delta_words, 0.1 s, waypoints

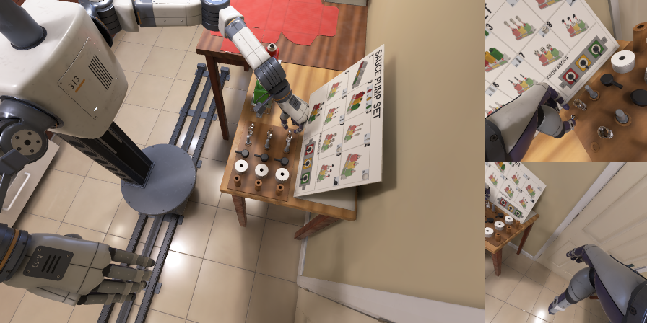R -229 432 14, 0 100 0, 97 0 -23, 96, tips 15 -12 123, 21 106 124, 4 106 125, -13 107 122, -28 104 102. L 145 734 440, 0 100 0, -88 0 47, 11, tips 15 -29 124, 16 -65 125, 7 -43 75, -10 -40 66, -21 -39 59. Base. Camera 1626, -3 92 40, 100 3 0

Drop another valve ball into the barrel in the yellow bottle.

R left 1t500500500 L down 4 close 1t500500499i500499500m500500499r500500500l500500500 B500500500
